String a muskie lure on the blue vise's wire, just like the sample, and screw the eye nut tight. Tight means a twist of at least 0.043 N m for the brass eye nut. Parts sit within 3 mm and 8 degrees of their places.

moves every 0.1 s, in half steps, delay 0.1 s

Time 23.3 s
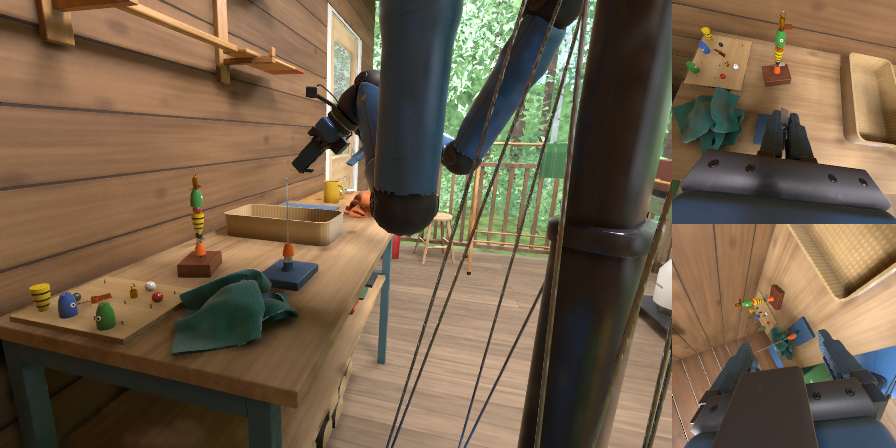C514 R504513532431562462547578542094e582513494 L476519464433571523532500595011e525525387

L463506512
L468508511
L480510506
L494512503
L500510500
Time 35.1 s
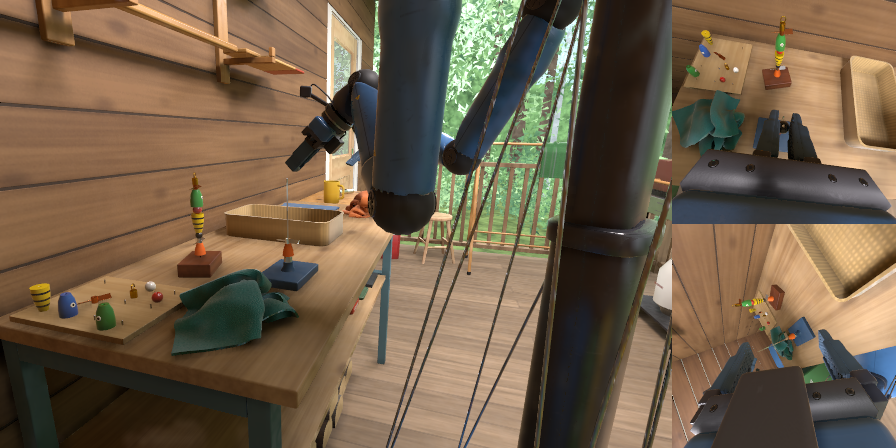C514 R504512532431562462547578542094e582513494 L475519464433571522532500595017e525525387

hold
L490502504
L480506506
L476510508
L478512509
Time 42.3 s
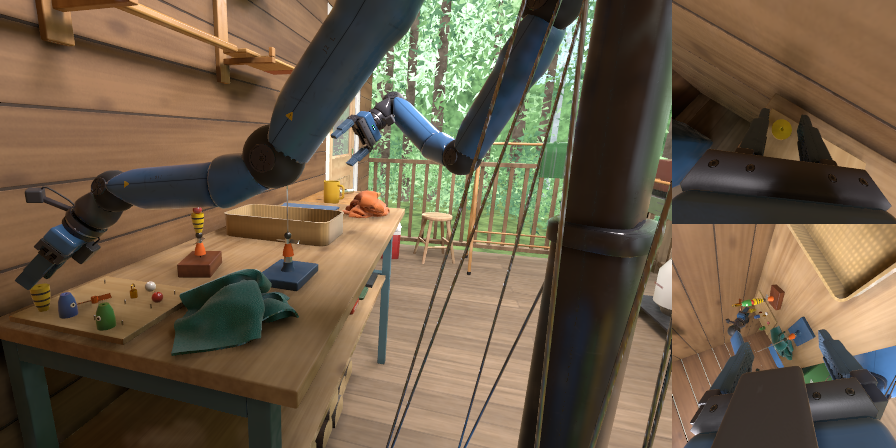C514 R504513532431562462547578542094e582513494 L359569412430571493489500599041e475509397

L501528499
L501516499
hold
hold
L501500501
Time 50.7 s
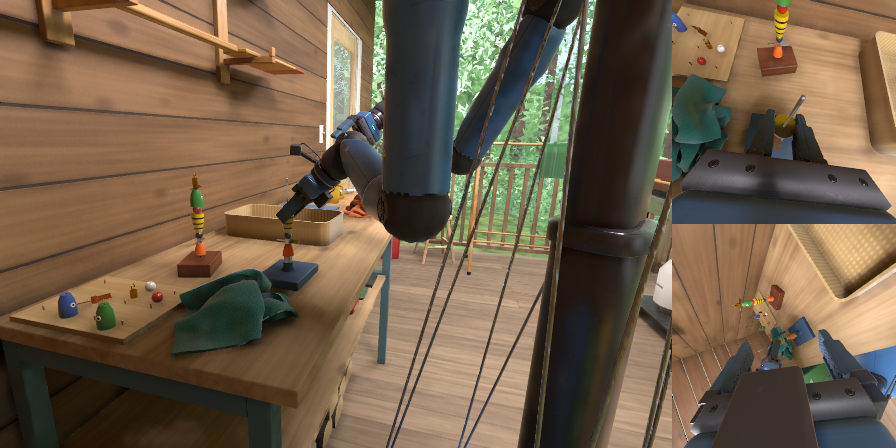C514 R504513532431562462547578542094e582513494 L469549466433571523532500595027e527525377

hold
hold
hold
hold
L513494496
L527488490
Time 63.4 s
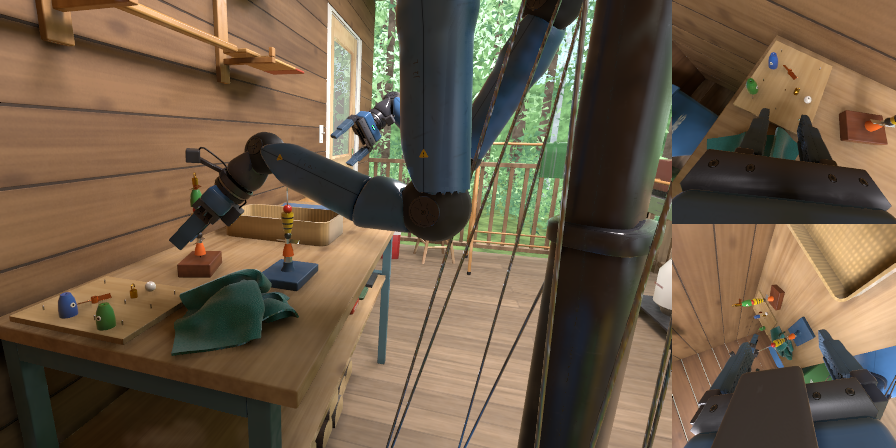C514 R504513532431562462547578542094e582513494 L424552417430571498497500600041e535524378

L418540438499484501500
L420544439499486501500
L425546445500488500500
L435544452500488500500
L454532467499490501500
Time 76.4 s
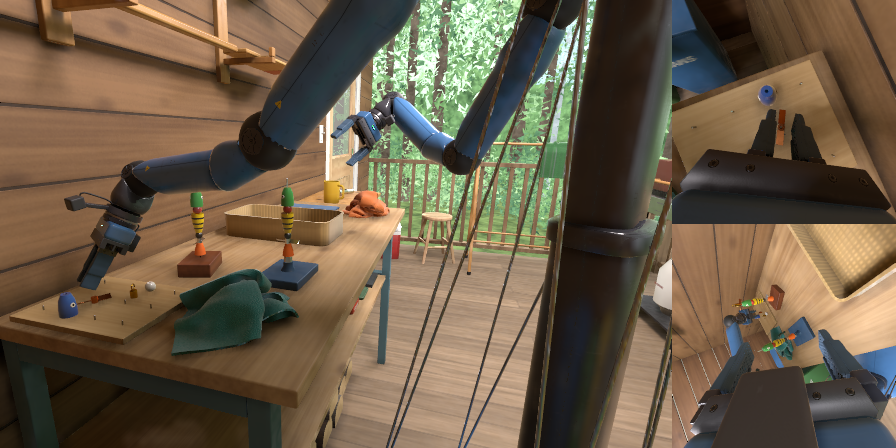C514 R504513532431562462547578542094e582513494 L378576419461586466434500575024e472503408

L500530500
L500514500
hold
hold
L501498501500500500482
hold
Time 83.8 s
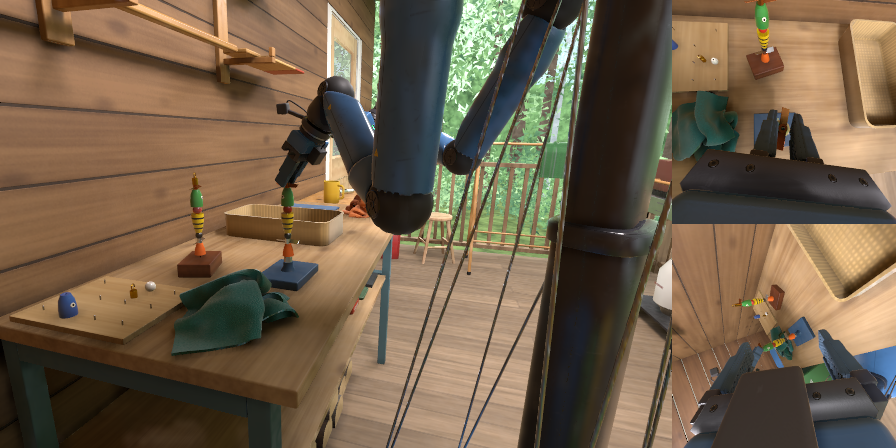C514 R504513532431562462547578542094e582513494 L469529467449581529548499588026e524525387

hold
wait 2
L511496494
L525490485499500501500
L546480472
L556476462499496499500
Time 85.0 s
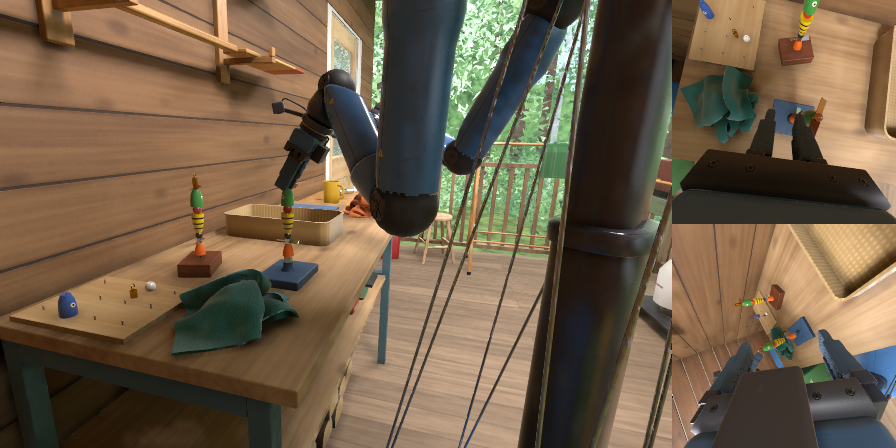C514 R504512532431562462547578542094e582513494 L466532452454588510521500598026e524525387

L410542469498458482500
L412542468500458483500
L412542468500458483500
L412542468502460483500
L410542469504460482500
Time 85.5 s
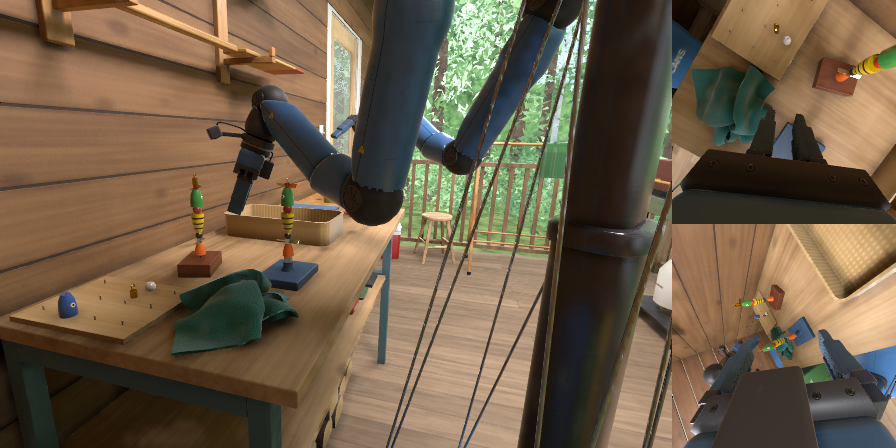C514 R504512532431562462547578542094e582513494 L444543444468595495485500599026e514524395

L412544471505460483500
L412544471505460486500
L413546472507460487500
L415546471508460486500
L415548471510462487500
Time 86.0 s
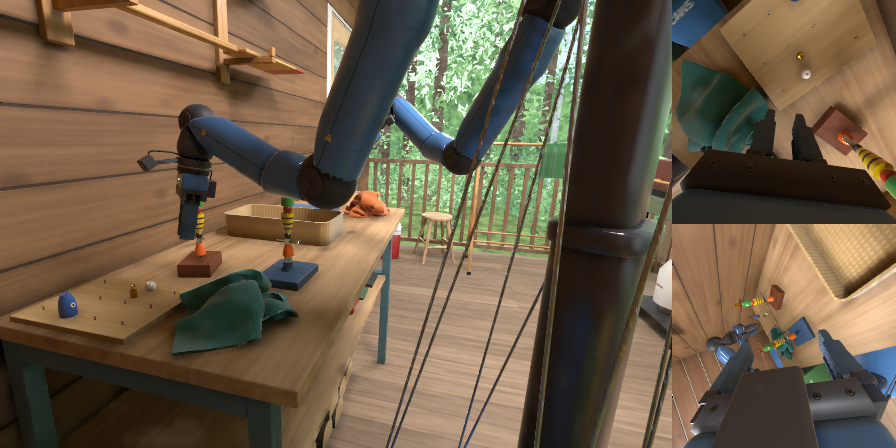C514 R504513532431562462547578542094e582513494 L419555436486599491449500586026e496518401

L416550472511464488500
L423550473511466488500
L433546477511470491500
L450532485507478496500
L470518491504486499500
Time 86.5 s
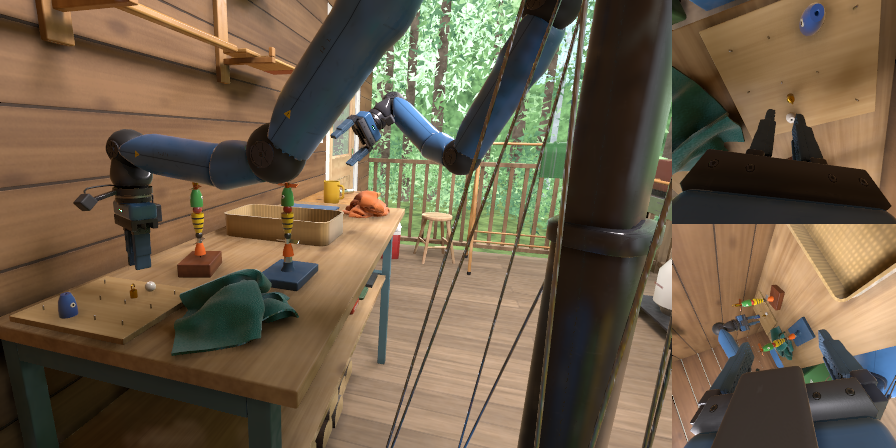C514 R504513532431562462547578542094e582513494 L399569429500600498425501566026e476508402

L487508496
L497502500501498501500
hold
hold
L500512500
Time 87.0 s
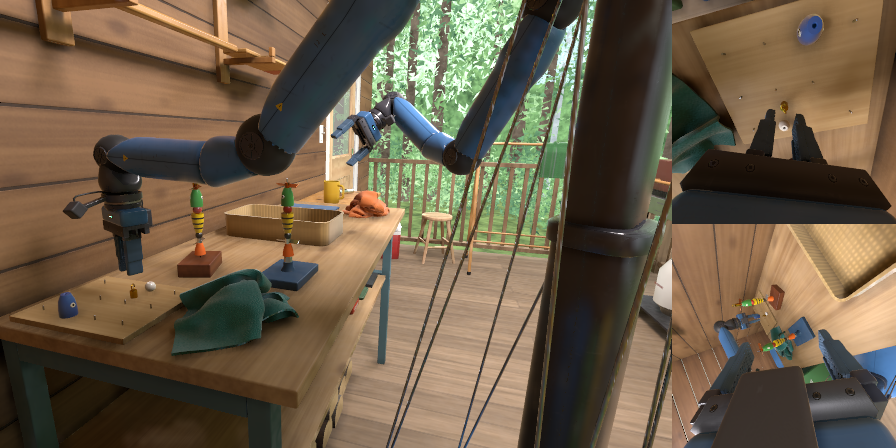C514 R504513532431562462547578542094e582513494 L396570428500600500422500562026e472505402

L500528500
L500546500
L500556500
L500546500
L500528500
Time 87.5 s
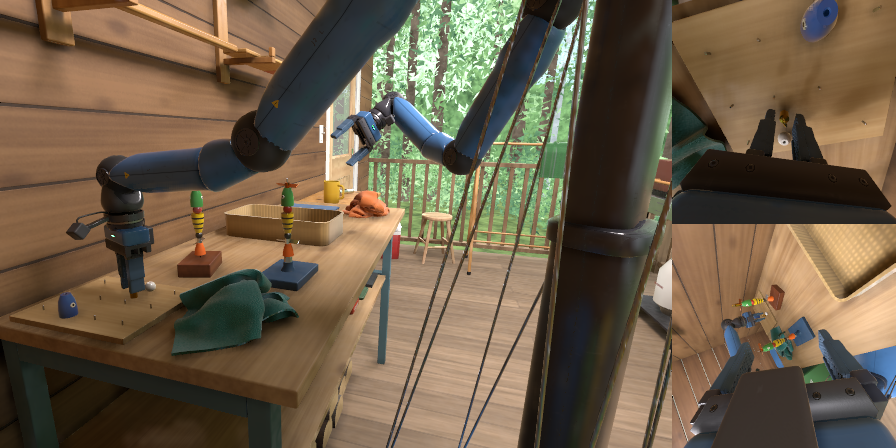C514 R504513532431562462547578542094e582513494 L396581428500600500422500563026e470504403

L500512500
hold
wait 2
L500500500500500500483
hold
hold
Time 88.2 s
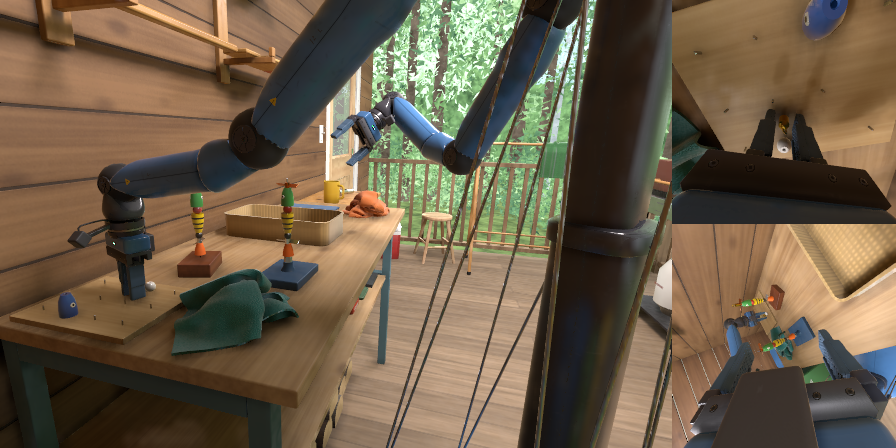C514 R504513532431562462547578542094e582513494 L396584428500600500422500563026e469503403

hold
hold
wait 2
L501498499500500500495
hold
hold
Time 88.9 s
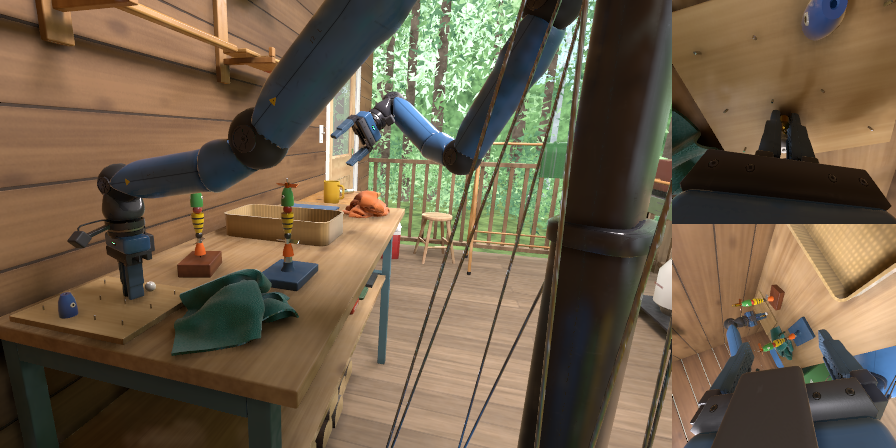C514 R504513532431562462547578542094e582513494 L396584428500600500422500563013e469503403

hold
L499486501
L499468501
L501444501
L503422500
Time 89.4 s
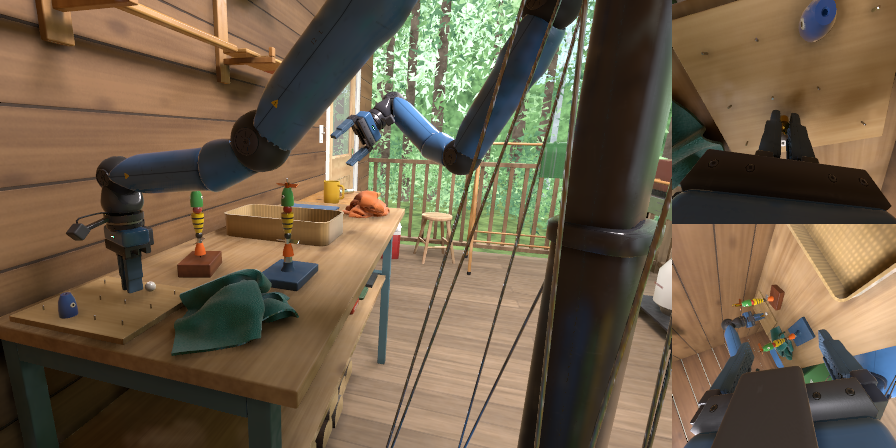C514 R504513532431562462547578542094e582513494 L396579428500600500422500563013e470504403

L501410499
L501412499
L500434500
L500460500
L500482500
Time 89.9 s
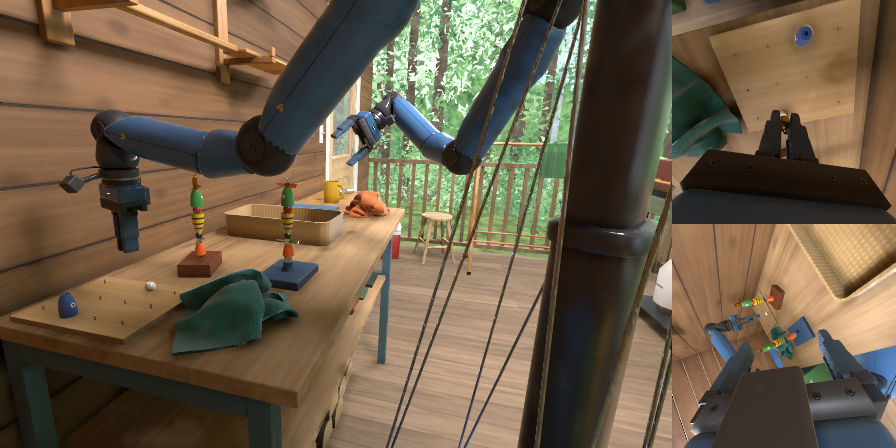C514 R504513532431562462547578542094e582513494 L396558428500600500422500563013e472505402

hold
hold
hold
B499499500
B493499501
B482498504
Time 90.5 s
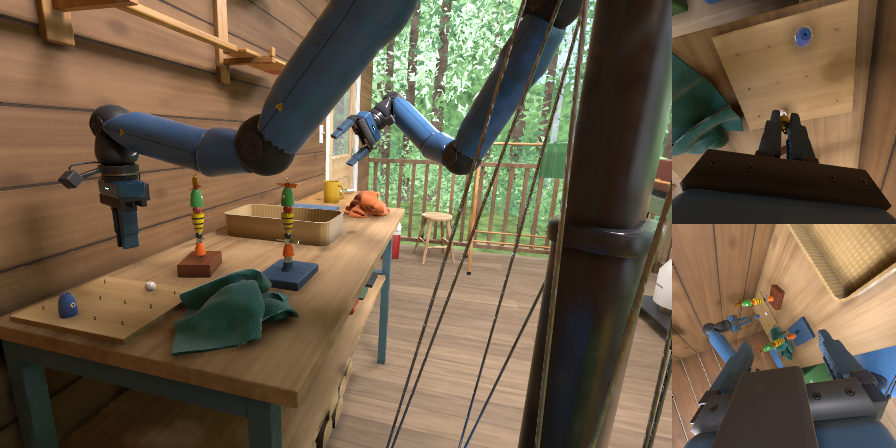C514 R504513532431562462547578542094e582513494 L396557428500600500422500563013e472505402

B469497506
B457496509
B448496511
B442495512
B438494512
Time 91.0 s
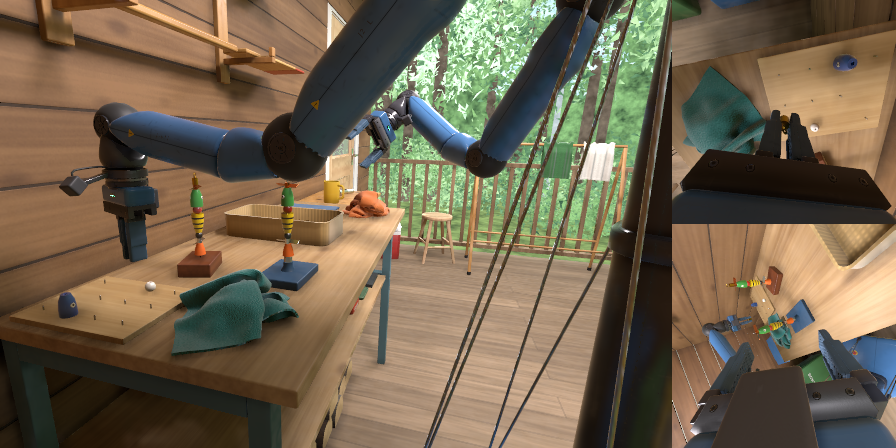C514 R516513515432562460546578543094e593513481 L411557407500600500420500560013e485505387

B438494513
B442494513
B448495511
B455496509
B465497507
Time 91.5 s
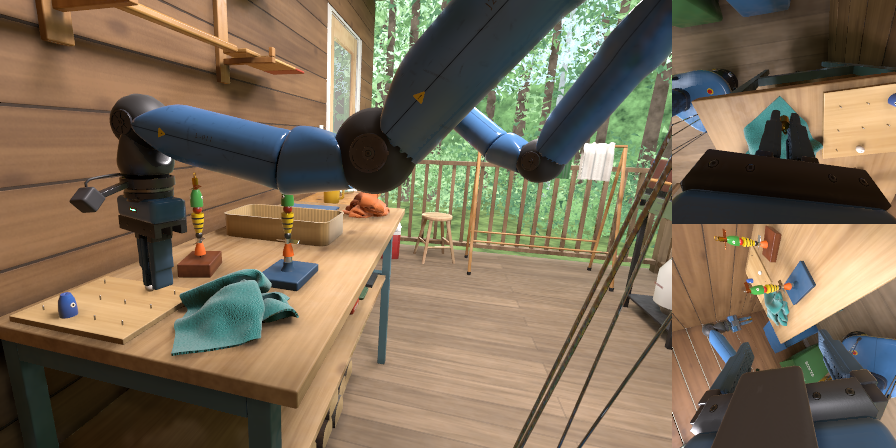C514 R536512488434562457543578545094e617513457 L437556376500600500417500556013e514505356

B477498505
B490499503
hold
hold
hold
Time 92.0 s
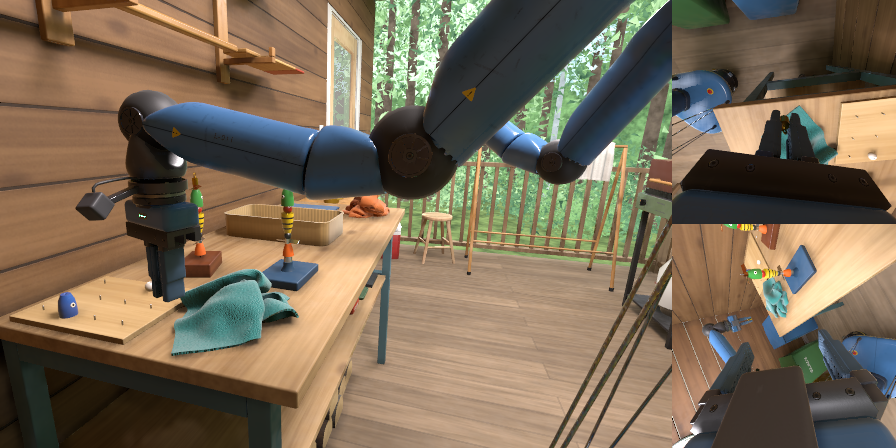C514 R540512484435562456543578546094e621513453 L442557370500600500417500555013e519505351

hold
hold
hold
L501498499
hold
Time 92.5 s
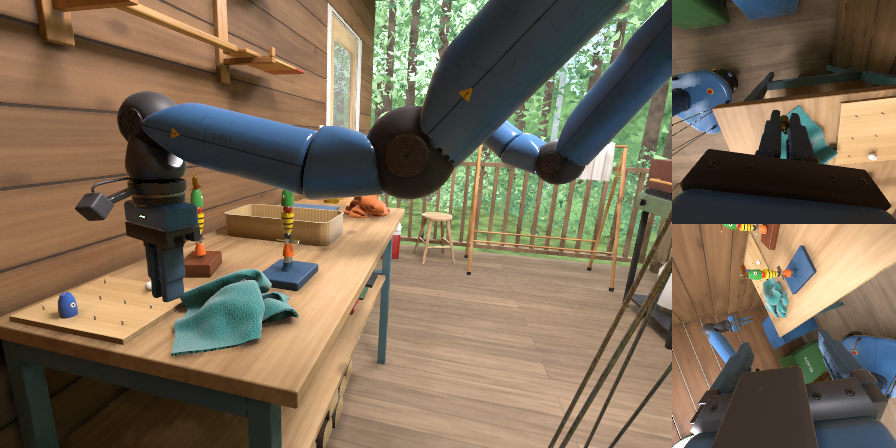C514 R540512484435562456543578546094e621513453 L442557370500600500417500555013e519505352

hold
L500498508500492500500
L503490517500480500500
L505482532500462500500
L505478549500444500500
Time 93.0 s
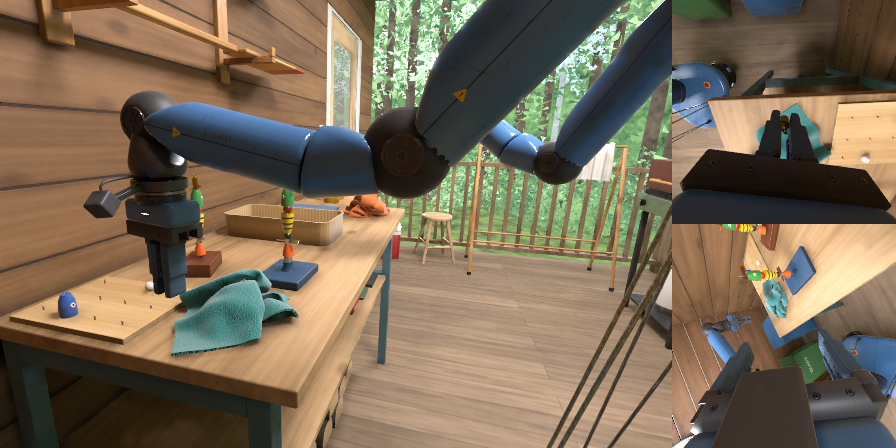C514 R539513484435562456543578546094e621513453 L442556373500600500411500546013e519505352

L504476559500434500500
L504474565500430500500
L506474566501426499500
L507472565501426499500
L511472563500426500500
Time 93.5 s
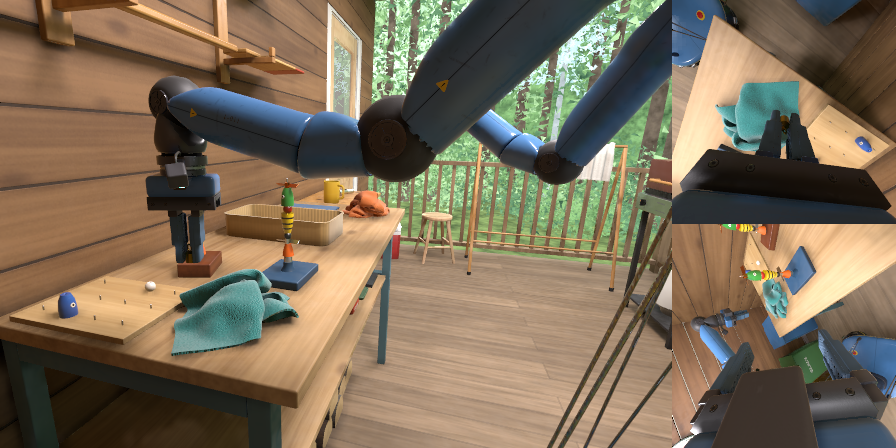C514 R539513484435562456543578546094e621513453 L443548392500600500403500475013e517500362

L511470563500426500500
L514472563500426500500
L515472565501426499500
L515474565501426499500
L515472562500426500500
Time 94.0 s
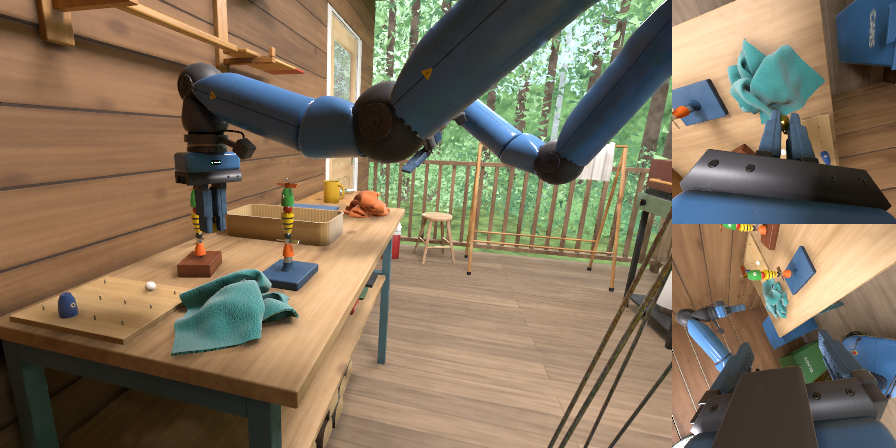C514 R539513484435562456543578546094e621513453 L447541408501600500437500423013e516497369

L518472562500426500500
L521472562500424500500
L522472560500424500500
L522472558501426501500
L524472556501426501500
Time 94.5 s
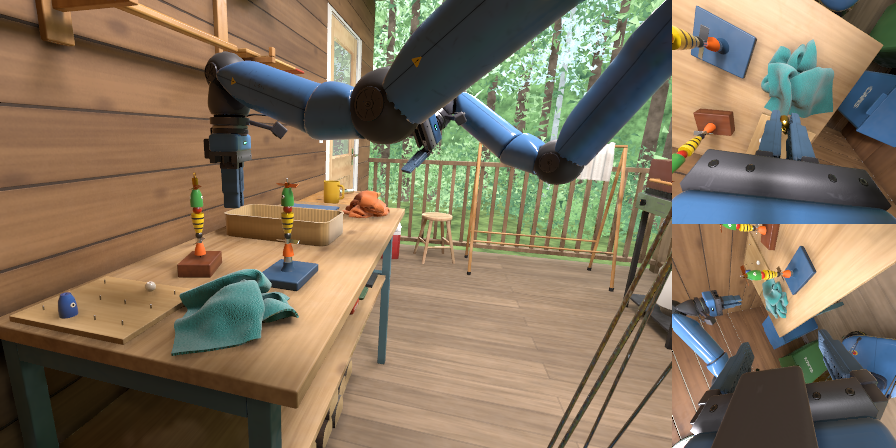C514 R539513484435562456543578546094e621513453 L452534425500600500503500400013e516491379

L525472557501426499500
L525472557501426499500
L527474556500426500500
L527476556500426500500
L527478553500426500500
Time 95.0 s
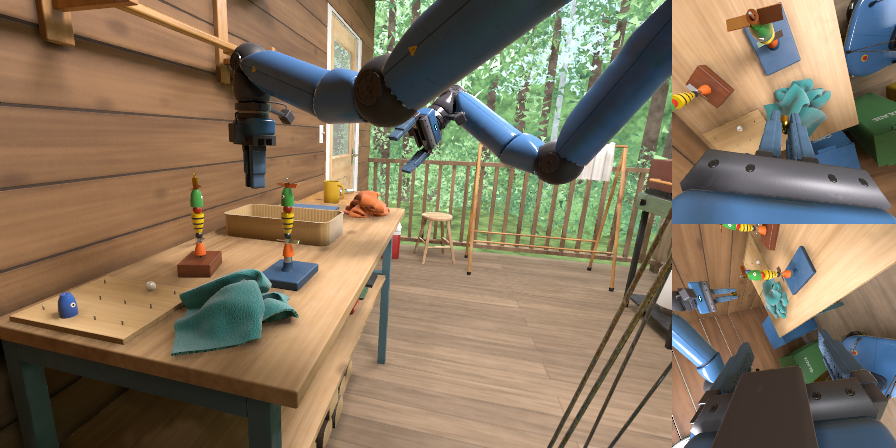C514 R539513484435562456543578546094e621513453 L459527441500600500567500426013e518485388

L527482553500426500500
L527486553500426500500
L528488552500426500500
L528490549501426501500
L528492546501430501500
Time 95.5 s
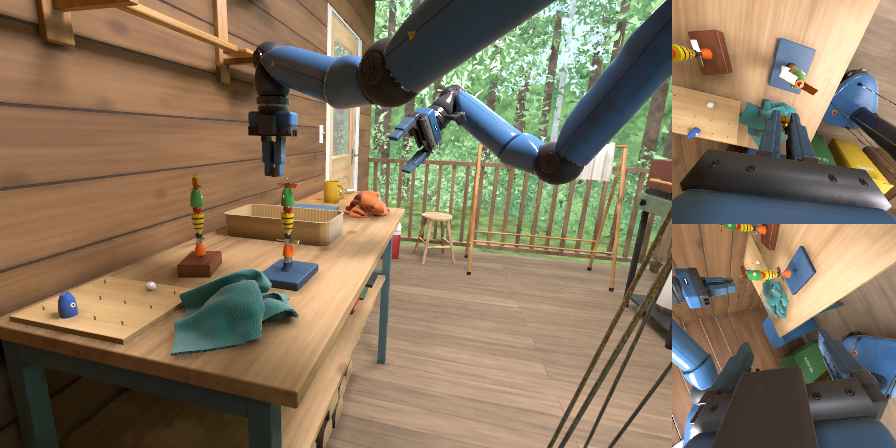C514 R539513484435562456543578546094e621513453 L467522457500600500600500494013e521477398

L525496541501438499500
L519496529501456499500
L512498517500472500500
L504498507500486500500
hold
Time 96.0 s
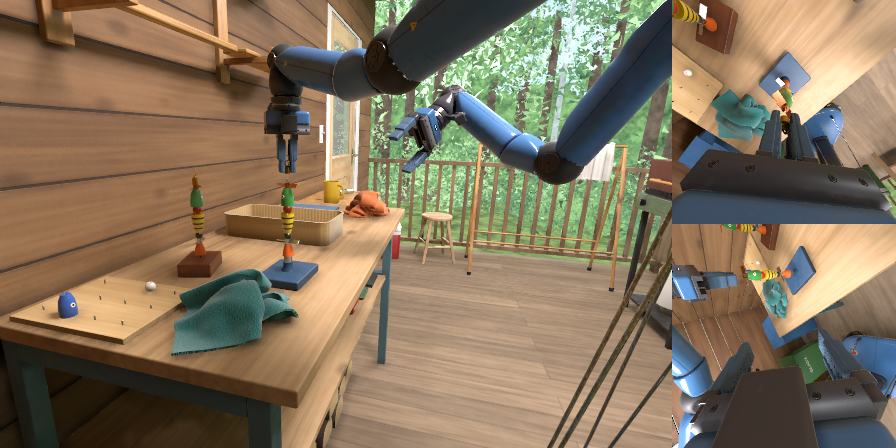C514 R539513484435562456543578546094e621513453 L472522464500600500595500531013e522472402

hold
hold
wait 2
L501500499
hold
hold
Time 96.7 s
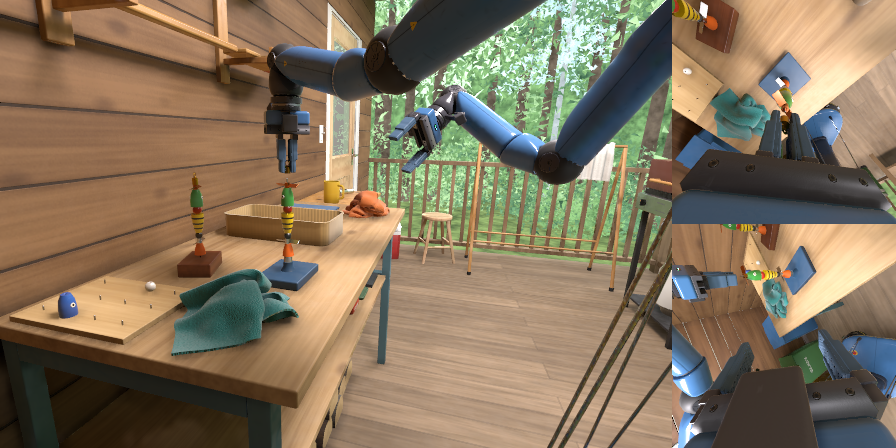C514 R539513484435562456543578546094e621513453 L472522464500600500595500531013e522473402

hold
L500504506
L499508510
L499510510
L500512506
L500510503
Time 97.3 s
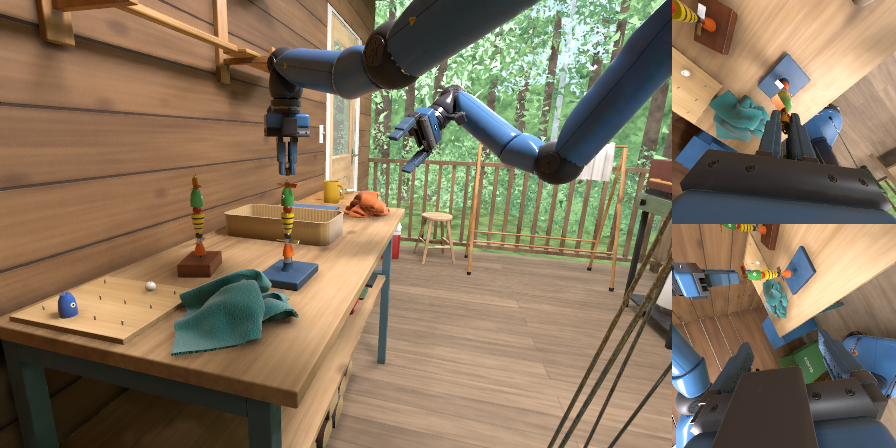C514 R539513484435562456543578546094e621513453 L472524465500600500595500531013e522470403

L500510500
L500508500
L500512500
L500512500
hold
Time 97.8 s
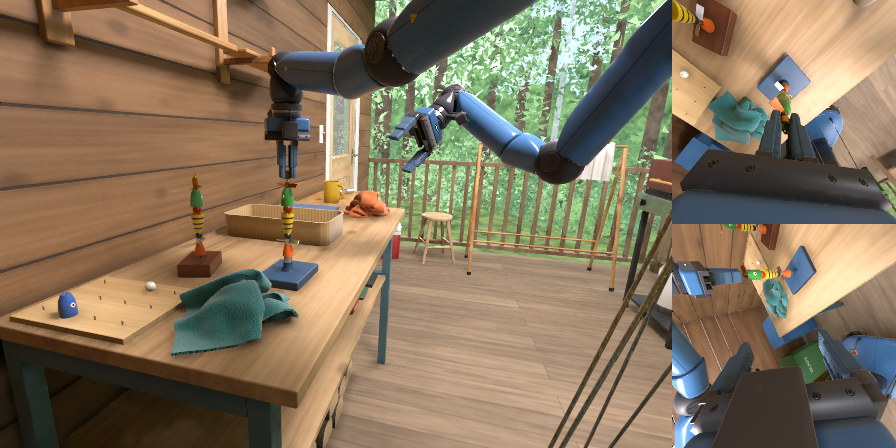C514 R540512484435562456543578546094e621513453 L472525466500600500595500531014e522470403

hold
hold
L501496499
L503484497
L501476493
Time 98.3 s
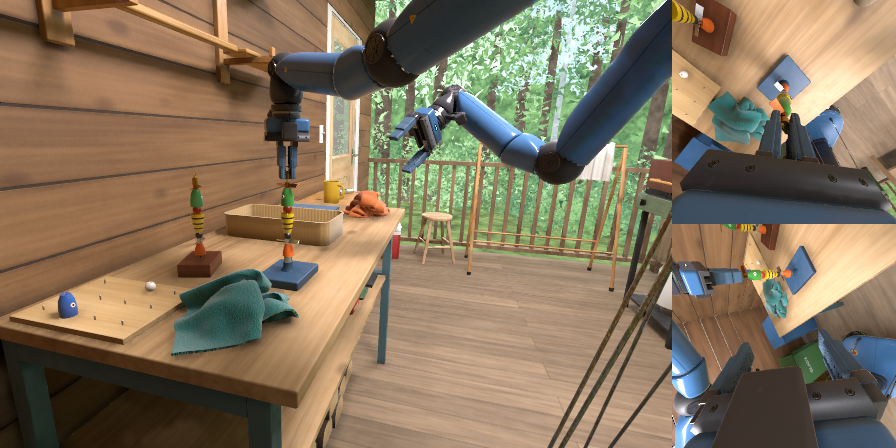C514 R539513484435562456543578546094e621513453 L472525465500600500595500531013e522471403

L504480487
L504488487
hold
hold
hold
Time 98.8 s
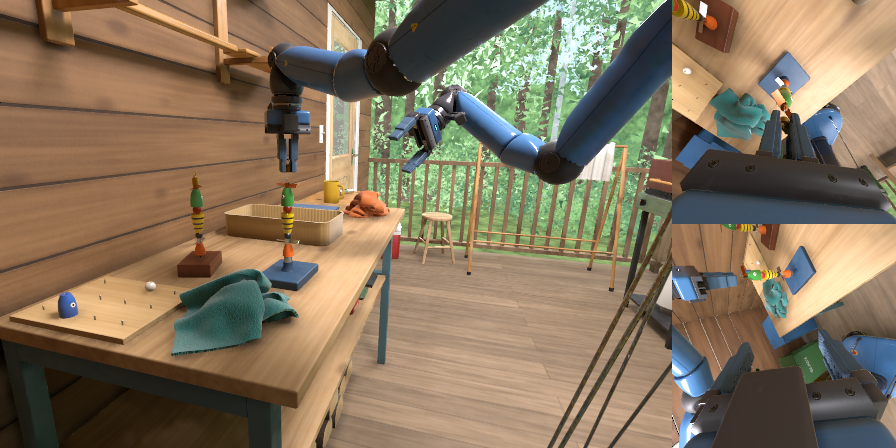C514 R539512484435562456543578546094e621513453 L472522463500600500595500531013e522473402

hold
hold
L499504507
L497508511
L499510510
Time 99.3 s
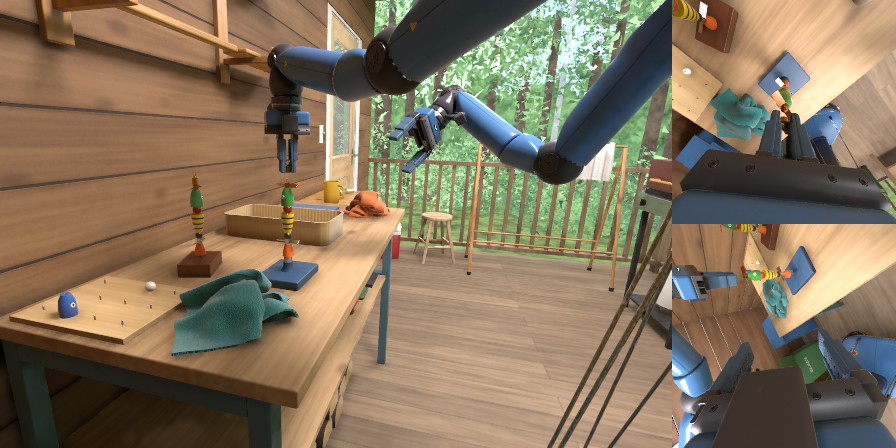C514 R539513484435562456543578546094e621513453 L472522464500600500595500531013e522472402

L499512504
L499512501
L500512500
L501510499
L500508500
